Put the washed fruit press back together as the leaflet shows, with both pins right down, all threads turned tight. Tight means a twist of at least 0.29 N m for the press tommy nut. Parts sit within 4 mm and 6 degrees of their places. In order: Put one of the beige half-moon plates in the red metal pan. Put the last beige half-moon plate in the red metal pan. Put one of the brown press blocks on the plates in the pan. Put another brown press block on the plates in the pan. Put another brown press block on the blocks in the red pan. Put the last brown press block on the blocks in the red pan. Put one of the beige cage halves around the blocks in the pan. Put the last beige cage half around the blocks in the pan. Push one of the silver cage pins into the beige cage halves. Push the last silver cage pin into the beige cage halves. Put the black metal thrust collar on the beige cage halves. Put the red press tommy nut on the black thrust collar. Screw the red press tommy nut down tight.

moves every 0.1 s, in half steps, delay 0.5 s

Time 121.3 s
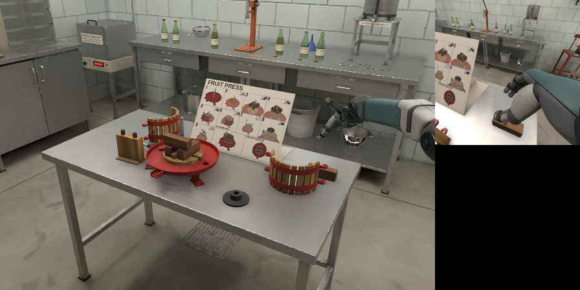C526 R600629545450582529550500587046t515516624i521578626m504577625e623574417

hold
hold
hold
hold
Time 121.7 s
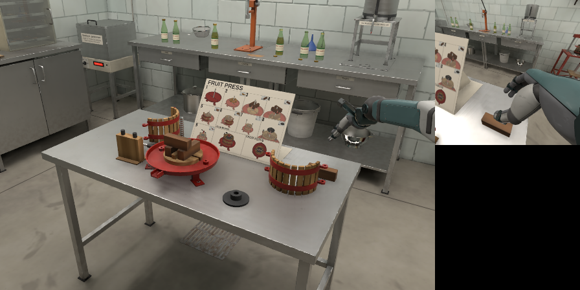C526 R608629543450582529550500587046t515516624i521578626m504577625e633574415

R503522499
R504548500
R504570500
R507580499500502500500
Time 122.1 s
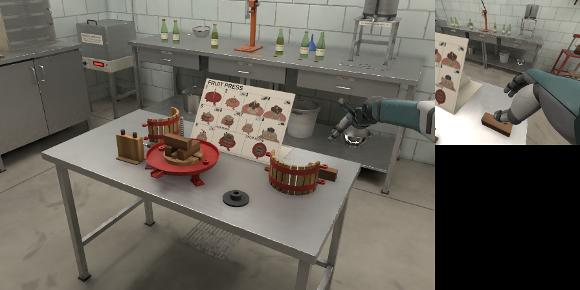C526 R608629543450582529550500587046t515516624i521578626m504577625e633574415

R507576499
R505568498
R504548500
R504532500
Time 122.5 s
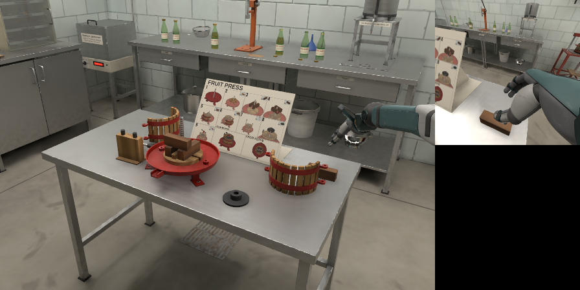C526 R608636543450582529550500587046t515516624i521578626m504577625e633576415

R503516499
R501510498
hold
hold
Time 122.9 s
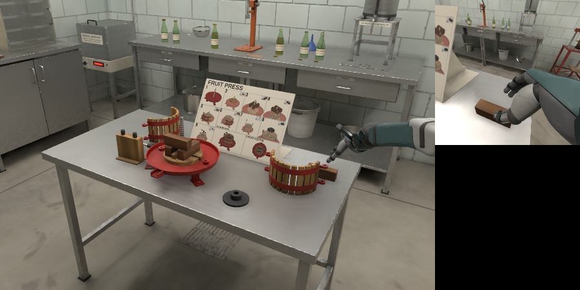C526 R609652543451582529550500586046t515516624i521578626m504577625e633581418

hold
R500514500
R500530500
R500538500
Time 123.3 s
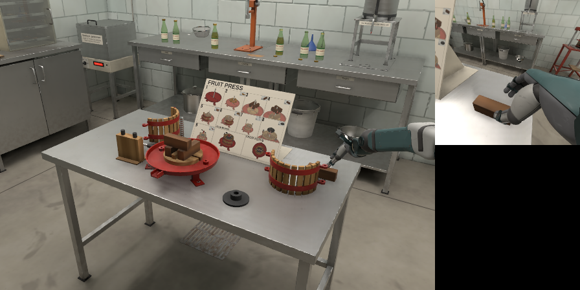C526 R610655543451582529551500586046t515516624i521578626m504577625e633583419

R501538498
R501530498
R502516501
R500508500
hold
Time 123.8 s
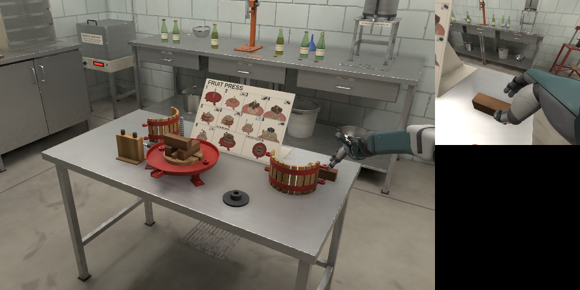C526 R610658543451582529551500586046t515516624i521578626m504577625e633585420

hold
hold
hold
Rt500505500i500494500m500495500
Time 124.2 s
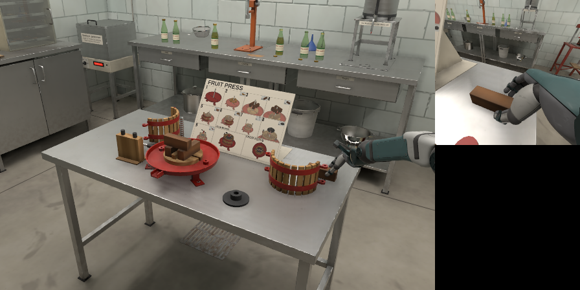C526 R610665543451582529551500586046t515516624i521578626m504577625e633588421

R500500500
Rt500505500i500494499m500495500
Rt500504500i500493500m500495500
Rt500504500m500495500
Rt500504500i500495500m500495500
Rt500504500i500493500m500495500
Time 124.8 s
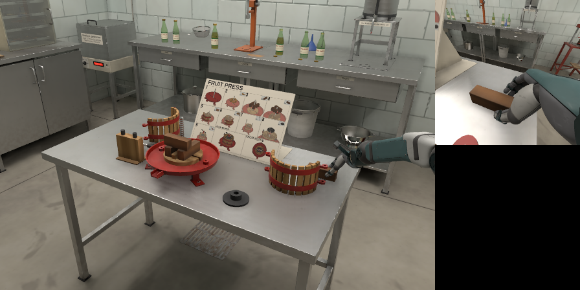C526 R610665543451582529551500586042t515518624i521575626m504575625e633588421

Rt500504500i500496500m500495500
Rt500499500i500499500m500495500
Rt500510498i500493498m500498499
Rt501520495i500487496m500496498
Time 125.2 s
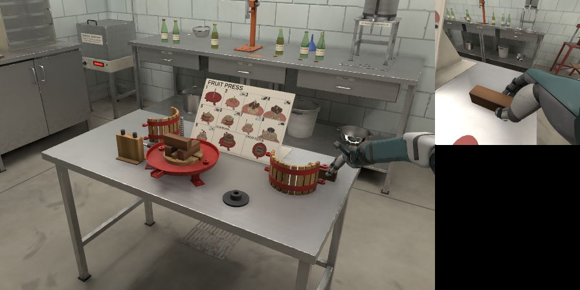C526 R610665543451582529551500586030t515523624i521568626m504569625e633588421

Rt502529491i499483494m500494497
R500494500m500493497
R500482500t503527491i499481493m501491496
R499464497
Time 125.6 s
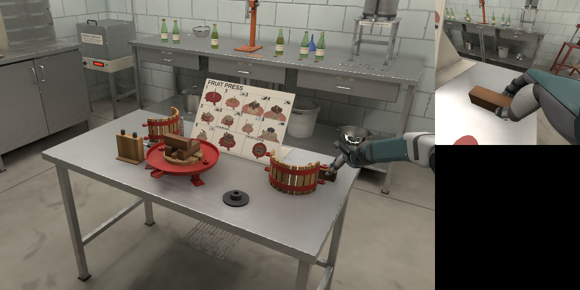C526 R610665543451582529551500586028t515522625i521565626m504565626e633588421

R493448495m501491497
R482434490500498500500
R472422484500496500500
R466414479500496500500
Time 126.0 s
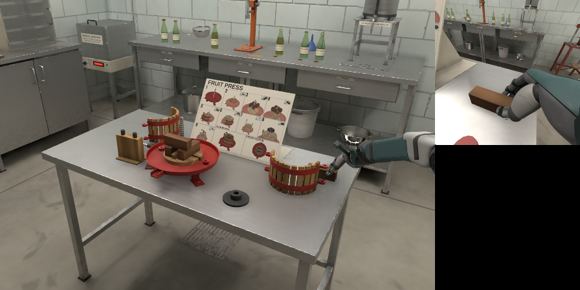C526 R610664543451582529551500586024t515526624i520564626m504565625e633588421

R465408476498494499500
R466412479498494499500
R467420481500494500500
R470432483
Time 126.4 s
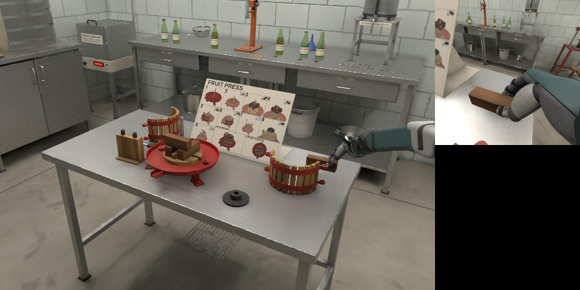C526 R607652541450582529550500587024t515526624i521564626m504565625e633582418

R476446485500496500500
R484464491
hold
R496496498
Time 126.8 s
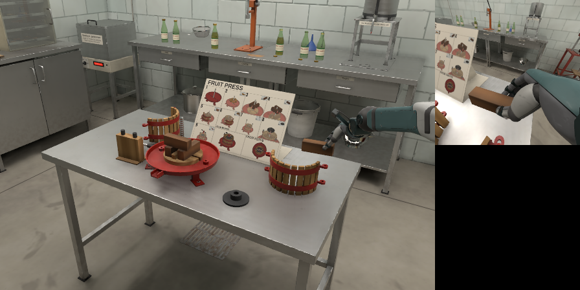C526 R600633536449582526546500589024t515526624i521564626m504565625e631570412

hold
hold
hold
Rt504527491
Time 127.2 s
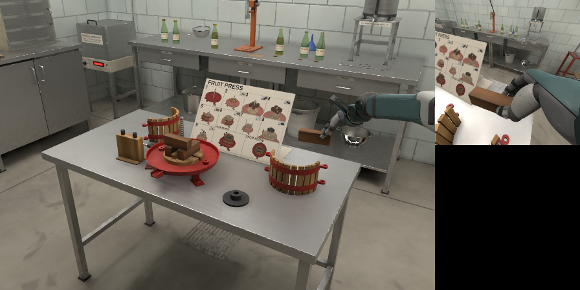C526 R596623534449582525544500590024t515526624i521564626m504565625e630565408

R498500499
hold
hold
R500500500
hold
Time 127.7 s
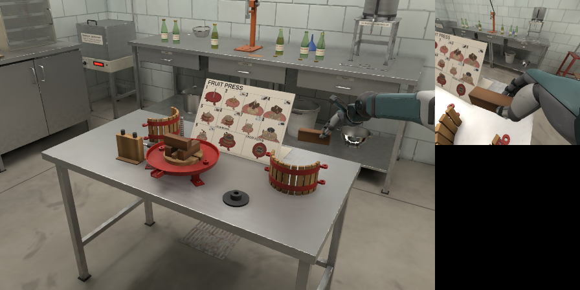C526 R596623534449582525544500590024t515526624i521564626m504565625e629565408

hold
B504500500
B511500499
B519500497
B527500496
B534500495
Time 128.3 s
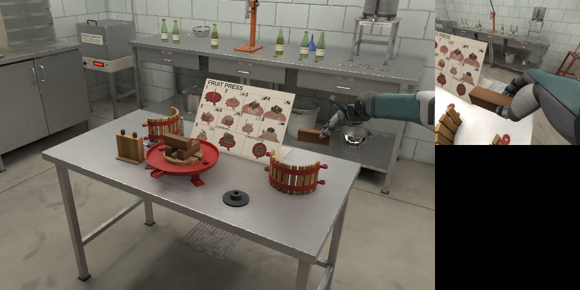C526 R596623534449582525544500590024t515525624i521564626m504565625e629565408

B541500494
B547500493
B553499492
B558499491
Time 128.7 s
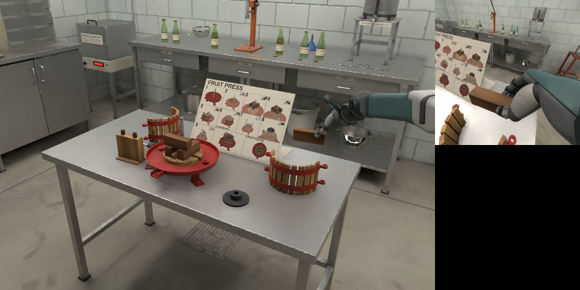C526 R591623535449582525544500590024t515525624i521564626m504565625e625565409

B562499493
B565500493
B568499492
B569499490
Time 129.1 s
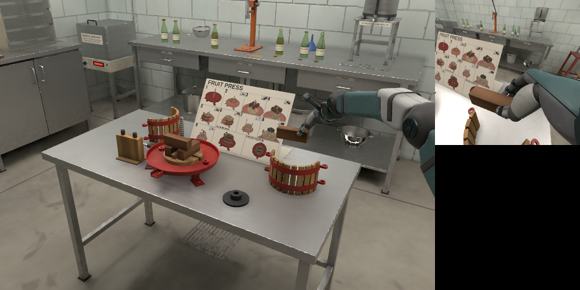C526 R575623539449582526546500589024t515525624i521564626m504565625e609565412

B570499491
B570499492
B569499491
B567500492
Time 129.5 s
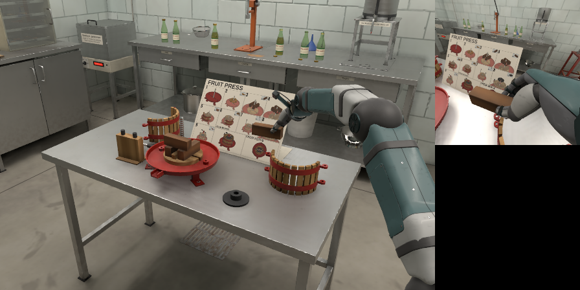C526 R553623545450582527548500588024t515525624i521564626m504565625e584565418

B564500493
B561500491
B557499491
Rt505527491 B552500493
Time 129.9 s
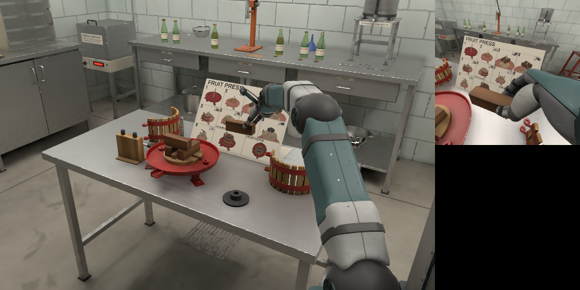C526 R529623554451582529551500586024t515525624i521564626m504565625e556565425

B545500495
B539500495
B532500495
B525500496
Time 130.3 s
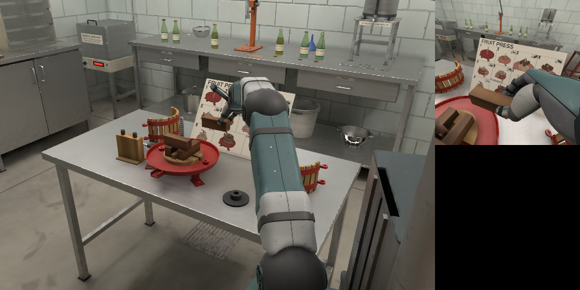C526 R507623561452582530553500585024t515525624i521564626m504565625e530565432

B517500497
B509500499
hold
Rt502527491
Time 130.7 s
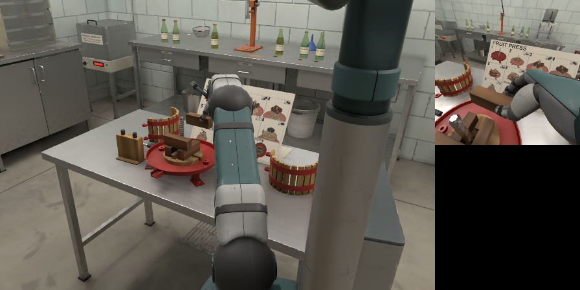C526 R491623567452582531554500584024t517525624i521564626m504564625e512565438

hold
hold
R487516490501496498500
R476532481503492497500
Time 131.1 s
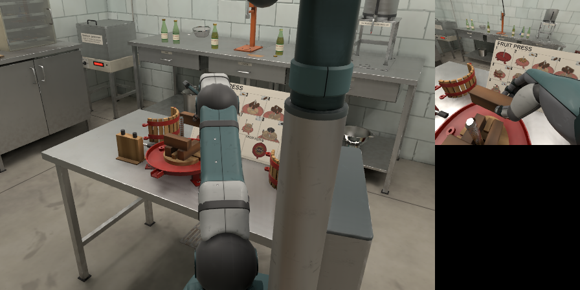C526 R486623569452582531555500584024t517525624i521564626m504564625e504565440

R476530481503494497500
R482522486501496498500
R489512491501496498500
R493506495t501527491
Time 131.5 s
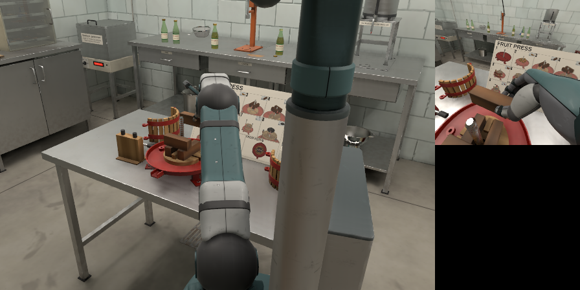C526 R486624569452582531554500584024t517525624i521564626m504564625e504565440

R496502498
hold
hold
hold
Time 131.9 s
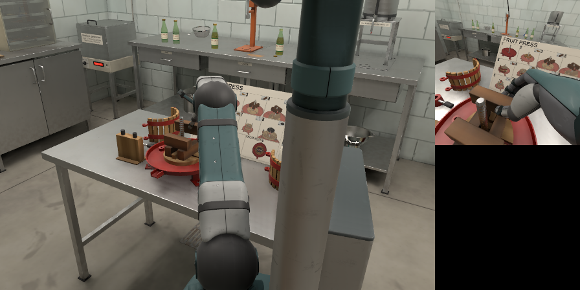C526 R482630565453583530551498586024t517525624i521564626m504564625e503563439

hold
hold
hold
R501498498
hold
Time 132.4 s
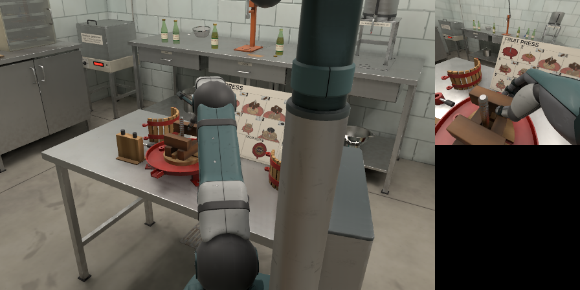C526 R481630565453583530550497587024t516525624i521564626m504564625e502563439

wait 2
R499510497
R498522495501500503500
R496530494501502503500
R499532493
R498524495
R499514497
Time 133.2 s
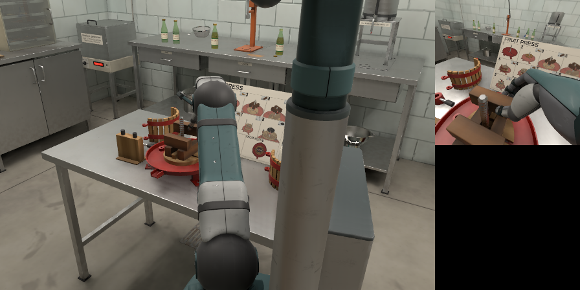C526 R481630565453583530550497586024t516525624i521564626m504564625e502563438

R498506499
hold
R501502498
hold
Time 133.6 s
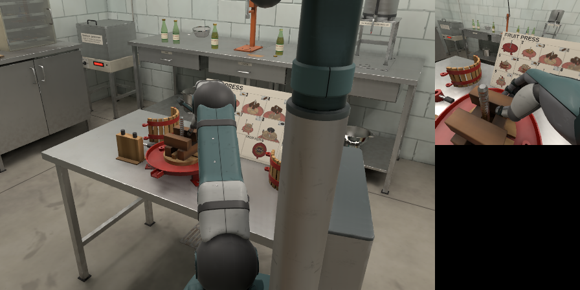C526 R481636563452582531551497586024t516525624i521564626m504564625e502564439

hold
hold
Rt500514496i499490497m500496498
Rt501500500i500499500m500499500
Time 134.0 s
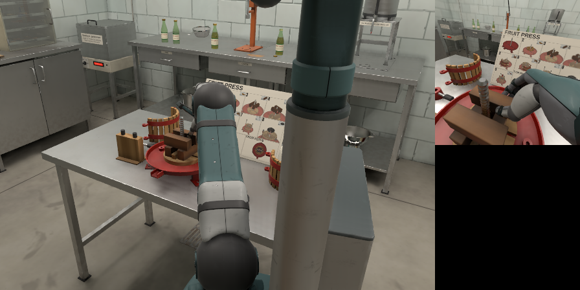C526 R481638563452582531551497586024t516525624i521564626m504564625e502564439

Rt500498500i500502500m500502500
Rt500496500i500504500m500504500
Rt500495500i500509500m500508500
Rt499496500
Rt499500500i500504500m500504500
hold
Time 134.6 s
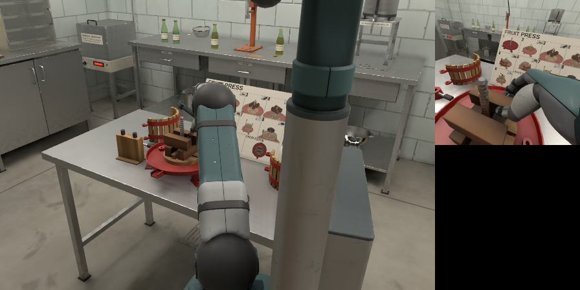C526 R481638563452582531551497586026t516524624i521565626m504565625e502564439

R498494499
R498486499
R500478500
R500472500
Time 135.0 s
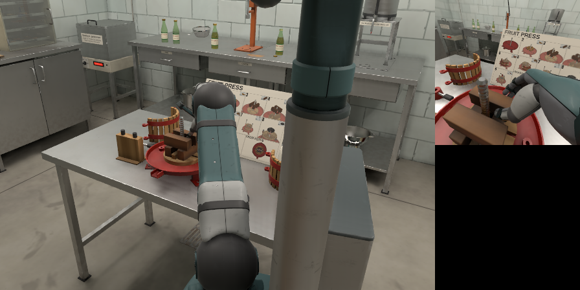C526 R481638563452582531551497586038t516519625i521572626m504572625e502564439

R503468499
R505464498500496496500
R511466494496490485500
R523474488492480473500
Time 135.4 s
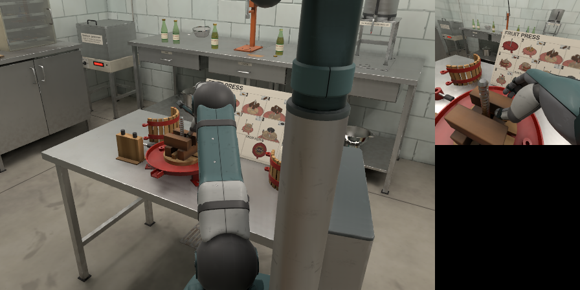C526 R481637563452582531551497586037t515521625i521573626m504573625e502563439

R533482484490472463500
R540494478486464457500
R543502477483458453500
R545504476483454453500
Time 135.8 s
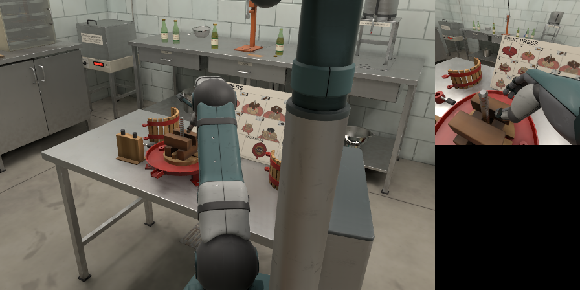C526 R481630563453583530550497587037t515521625i521573626m504573625e502561437

R546504474482452455500
R546504474481450457500
R546504474481448459500
R546506474481448463500
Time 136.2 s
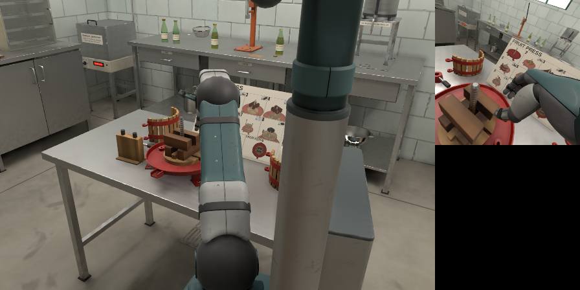C526 R489627558472595515530493595037t515521625i521573626m504573625e504560436

R549506473480446465500
R549508471479444467500
R548506470479442469500
R550506469480442472500
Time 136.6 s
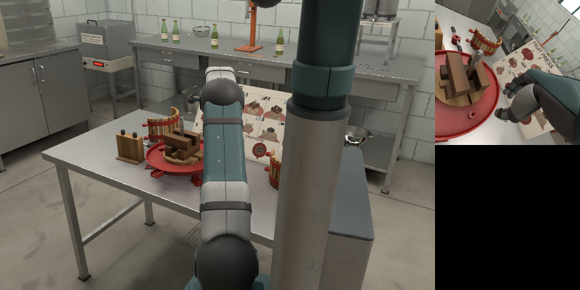C526 R500628552503600498493503600037t515521625i521573626m504573625e507561438

R553508468478442475500
R551508468477440477500
R550508469478438480500
R553506468478438484500
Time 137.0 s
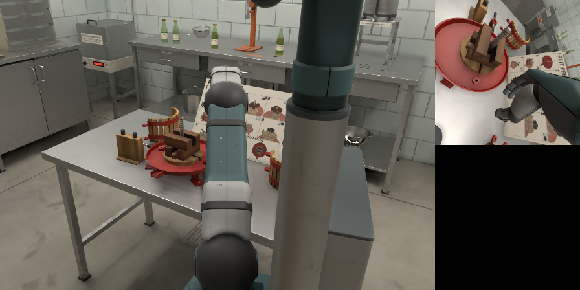C526 R511629546533594491457524587037t515521625i521573626m504573625e509563439

R556506465478438486500
R558506466476438490500
R558504466477436492500
R558506466477436497500
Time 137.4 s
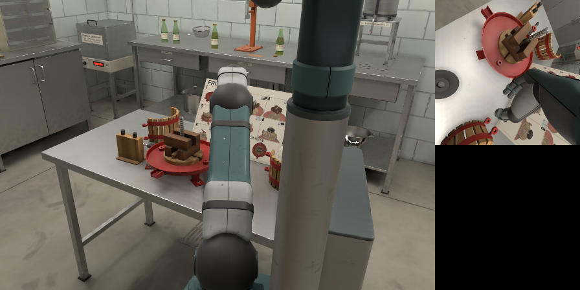C526 R523631539554584496431547555037t515521625i521573626m504573625e512564440

R559504464477436499500
R561504465477436503500
R563504466478438506500
R562504468480440511500
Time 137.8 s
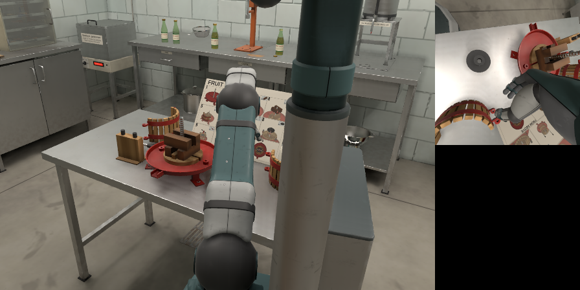C526 R535632532561578511421561510037t515521625i521573626m504573625e516565440

R556504472482446512500
R546504474486454513500
R534502482491466511500
R523502488494478508500
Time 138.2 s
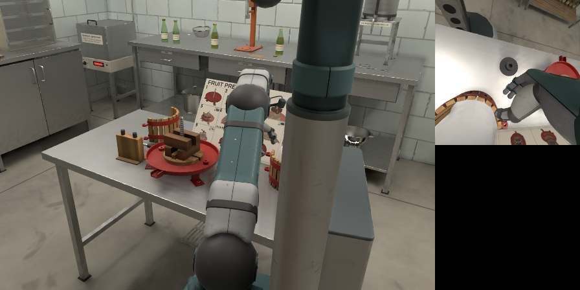C526 R548633525553581526429559461037t515521625i521573626m504573625e522565439

R514502493496486505500
R505500498497492503500
R500498500
R500500500
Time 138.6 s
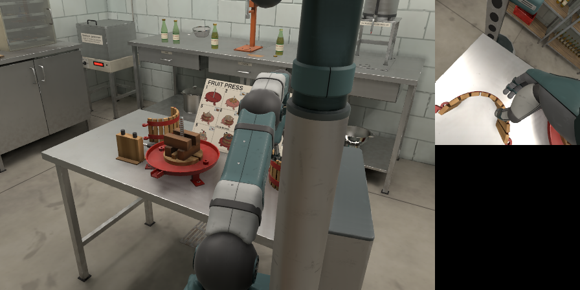C526 R560634519533589533448546428037t515521625i521573626m504573625e529568439

hold
hold
hold
R500512500t500504499i500496499m500499499
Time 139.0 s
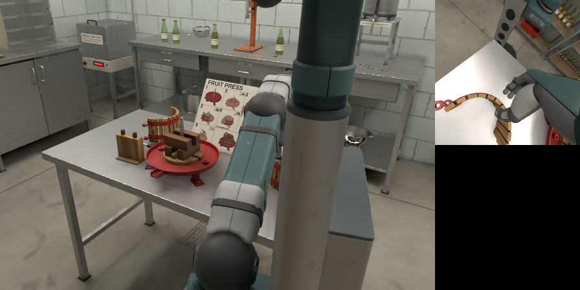C526 R563634517525591533455541420037t515521625i521573626m504573625e532570440

R500528500t501509498i500493498m500497499
R500540500t500504500i500497500m500499500
R500546500t500508499i500495499m500498500
R502544501t501512497i500492498m500496499
R503538499t500497500i500502500m500499500
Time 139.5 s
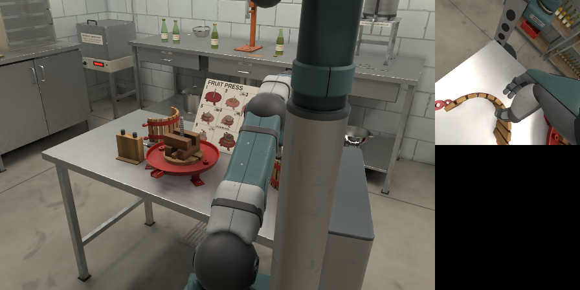C526 R563635517525591533455541420037t515521625i521573626m504572625e532570440

R503526499t500493501
R500514500t499490502
R500506500
Rt500498501
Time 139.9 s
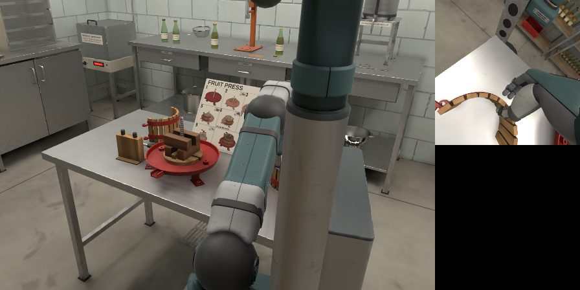C526 R563644517525591533455541420025t515528624i521567625m504570625e532571441

R500502500
Rt500501500
hold
hold
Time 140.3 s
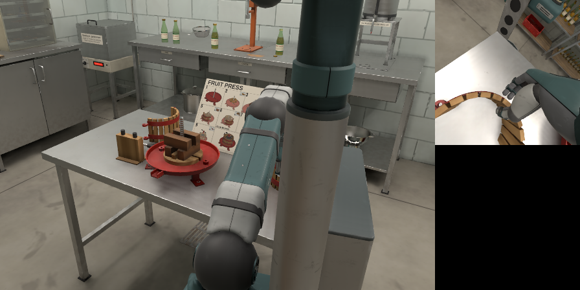C526 R564649517525591533455541420030t515524624i521569625m504569625e533573442

Rt500505500i500496501m500496501
Ri500496500
Rt500505500i500495500m500496500
Rt500505500i500494500m500494500
Rt500504500m500494500
Rt500504500i500495500
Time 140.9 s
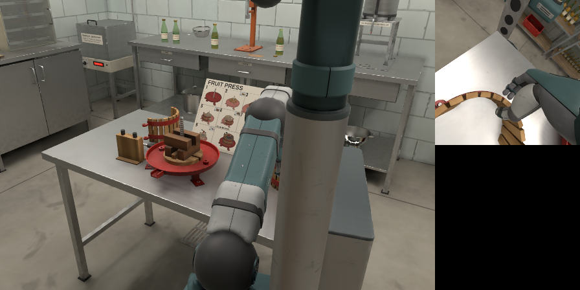C526 R564649517525591533455541420031t515524624i521570625m504570625e533573442

Rt500504500i500494500m500494500
Rt500504500i500494500m500494500
Rt500501500i500498500m500499500
Rt500506498i500497498m500498498
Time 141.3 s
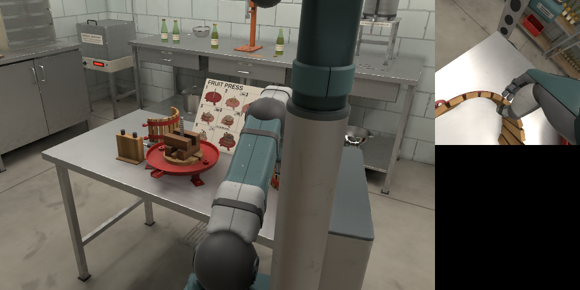C526 R564649517525591533455541420021t515529624i521564625m504565625e533573442

Rt501513496i499494497m500497497
Rt501516494i499492496m500496497
R501492498t501515495m500496498
R500480500i500491497m500495498
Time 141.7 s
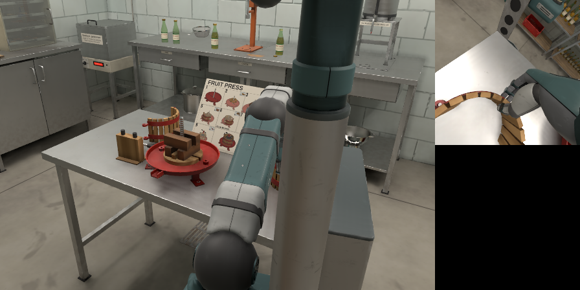C526 R564649517525591533455541420012t515532625i521559626m504559626e533573442

R496464494
R489452484503498499500
R477442468
R464440452500496500500
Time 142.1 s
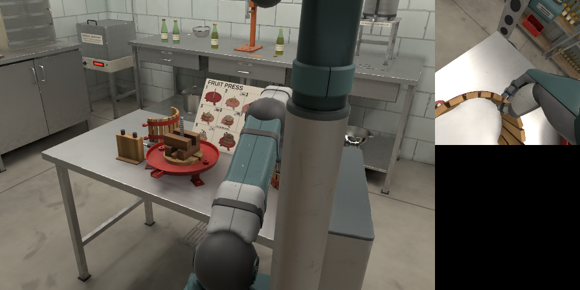C526 R564649517525591533455541420009t515534624i521558625m504559625e533573442

R455438442500494500500
R453436436500494500500
R452436434500496500500
R451436431500494500500
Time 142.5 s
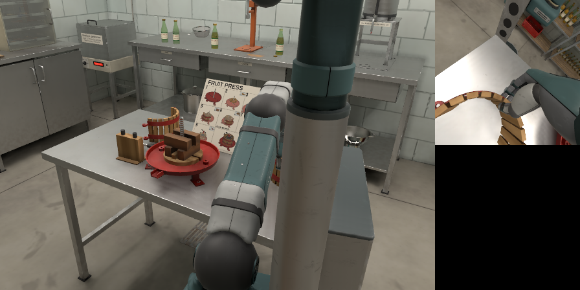C526 R563643516524591533456541420009t515535624i521558625m504559625e532569439

R453434432500494500500
R453434432500494500500
R455438437498492499500
R459444443497492501500
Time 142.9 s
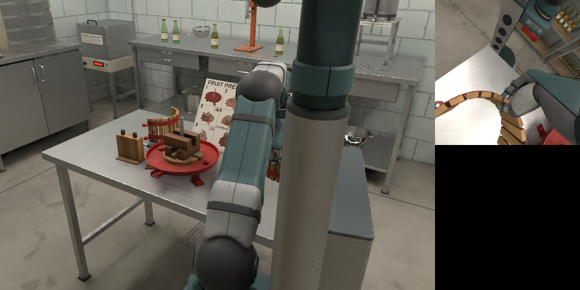C526 R554630504523591535459541419009t515535624i521558625m504559625e526552427

R466454453500494500500
R475462463500496500500
R484474476
R493488491
